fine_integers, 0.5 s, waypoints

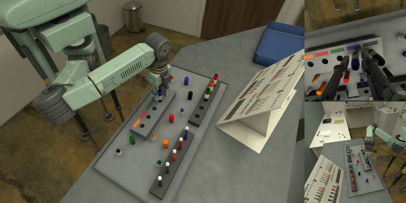R 570 124 91, 0 0 -100, 0 100 0, 32. Base. Camera 934 -261 707, -46 42 -78, 73 69 -5
57042,12354,9082,30,-31385,-14,3164,0,0,0

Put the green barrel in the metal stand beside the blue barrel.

59080,14302,15258,32,-31389,-26,3166,-17,-14,0
